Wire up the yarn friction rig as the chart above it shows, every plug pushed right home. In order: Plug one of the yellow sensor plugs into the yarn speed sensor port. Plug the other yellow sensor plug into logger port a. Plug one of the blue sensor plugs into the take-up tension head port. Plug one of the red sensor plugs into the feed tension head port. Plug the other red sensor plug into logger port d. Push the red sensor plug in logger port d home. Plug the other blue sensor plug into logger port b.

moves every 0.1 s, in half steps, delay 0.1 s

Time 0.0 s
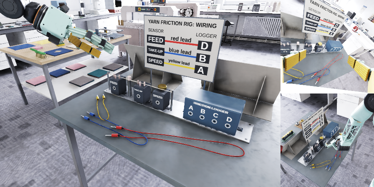C529 R462556432579558519545466417176e375396382

hold
R500504500
R500512500e500512500
R500522500e498522498
R500532500e498534498
R500540500e502540502
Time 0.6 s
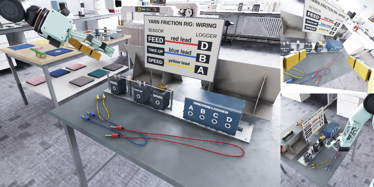C529 R462561432579558519545466417176e375400382

R500550500e507546511
R500548500e507546511
R500544500e501542504
R500540500e498540498
R500540500e498540498
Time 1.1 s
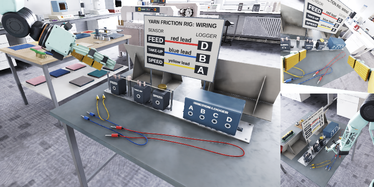C529 R462573432579558519545466417176e376412384

R500540500e500540498
R500540500e498540498
R500540500e498540498
R500542500e500542500
R500542500e500542500
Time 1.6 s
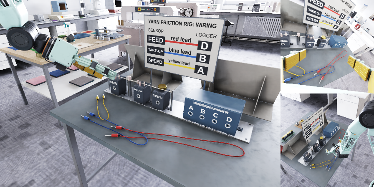C529 R462585432579558519545466417176e376424384

R500542500e500542500
R500540500e500540498
R500540500e498540498
R500540500e498540498
R500540500e499540496
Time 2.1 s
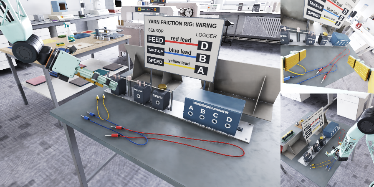C529 R462596432579558519545466417176e376435384

R500540500e498540498
R500540500e498540498
R500536500e495538493
R500526500e492530485
R500514500e493516489
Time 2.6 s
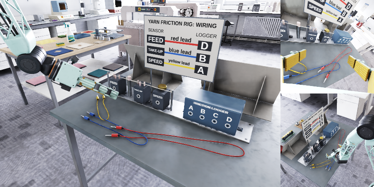C529 R462605432579558519545466417176e375445383

R500504500
R500502500
hold
hold
hold
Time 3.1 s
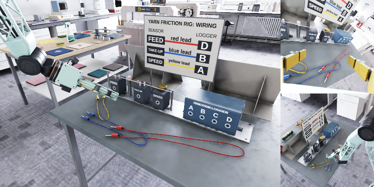C529 R462606432579558519545466417176e375446382

R497502510502506502460
R493506521503514504460
R490508533505520507460
R487510539507524507500
R484510544511528511500
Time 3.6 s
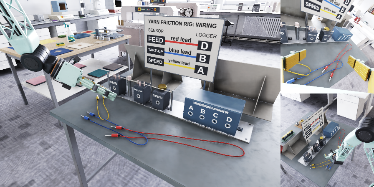C529 R460607438579560511534472410176e372448388

R484512544512532514500
R486512545514532514460
R486510545516530514460
R487508541518528517460
R487508537518526517460
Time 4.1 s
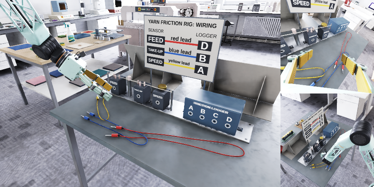C529 R456610450572570496507487401117e371451396

R487510537518526518460
R487510537520528519460
R489508537520528519460
R489508535520526519460
R489510535520526519469
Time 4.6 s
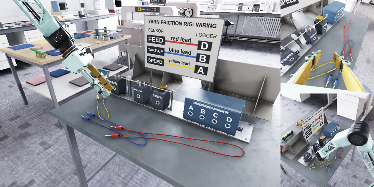C529 R452613460558581491481503402045e373453398

R490510533520526519500
R490510533519524521500
R490508533519524521500
R490510533519526521500
R490510533519526521500
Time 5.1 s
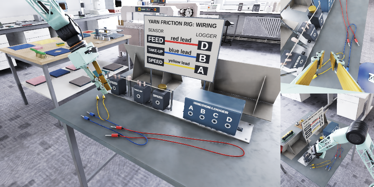C529 R449615469540591494455514412028e377455400

R490510533521524521500
R490512533521524521500
R490514531519526523500
R490514533519526523500
R490512533521524523500
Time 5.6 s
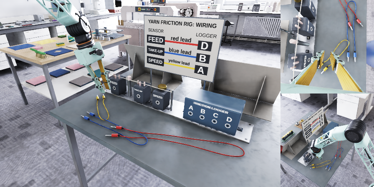C529 R446618478522598502432517429028e383457401

R488512531521524523500
R488516531519526523500
R490518531519526523500
R490518529517526522500
R490516527517526520500
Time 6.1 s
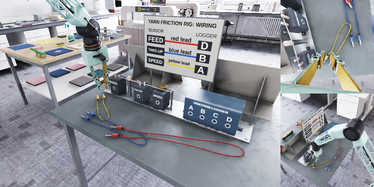C529 R443622487505599515414511451028e390460402

R490516527518522518500
R491516523516520518500
R493514519512518516500
R494512515510516513500
R494510511509512511500
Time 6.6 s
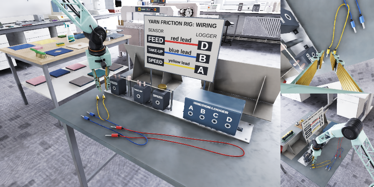C529 R441626494495596526405503469028e396463403

R495508507507508509500
R497504504503504504500
hold
hold
hold
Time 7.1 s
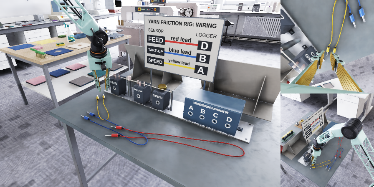C529 R440627495492595529404500473028e397464403

R498502500
hold
R500512500
R500524498
R498536498
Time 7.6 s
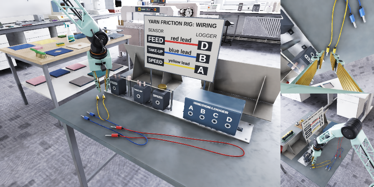C529 R440629495492595529404500473028e398465404

R498538498
R500536500
R500534500
R498530498
R498524498
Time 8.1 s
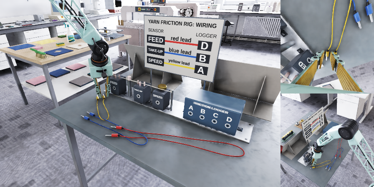C529 R440639495492595529404500473028e401469408

R500516500
R502512500
R500506500
hold
hold
R500500500500500500472
